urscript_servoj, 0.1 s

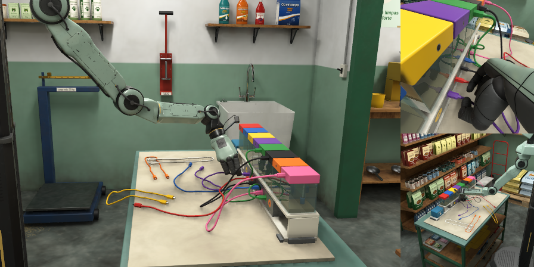R joints -2 33 51 -38 -77 125, 741 -114 64, 41 -3 -91, -30 -95 -10, 6, tips 22 39 128, 24 74 130, 8 53 90, -14 48 79. Torso joints 821. Base. Camera 31 -1440 595, 37 90 -24, 93 -37 2
servoj([-0.0280, 0.5708, 0.8864, -0.6632, -1.3464, 2.1776])
rq_move(242)
set_thumb([0.022, 0.039, 0.128])
set_index([0.024, 0.074, 0.130])
set_middle([0.008, 0.053, 0.090])
set_ring([-0.014, 0.048, 0.079])
set_torso([0.821])
set_base([0.000, 0.000, 0.0000])

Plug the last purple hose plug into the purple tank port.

servoj([-0.0529, 0.4680, 1.0770, -0.6633, -1.3749, 2.0405])
set_thumb([0.022, 0.039, 0.129])
set_index([0.023, 0.075, 0.131])
set_base([0.000, 0.000, -0.0002])
